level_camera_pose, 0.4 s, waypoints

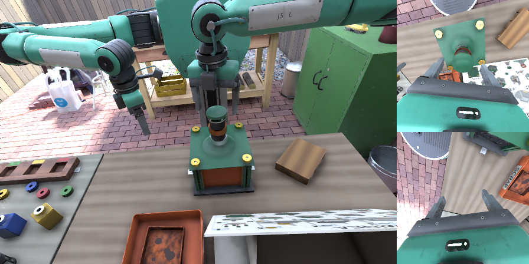R -225 363 486, 0 100 0, 48 0 -88, 90. L 11 299 437, 1 100 0, 93 -1 -36, 90. Base. Camera 1392, -8 65 75, 99 12 0
R444591371500600500548500412090 L503575359501600500593499464090 B500500500

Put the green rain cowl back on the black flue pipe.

L513567362501600500593499464090
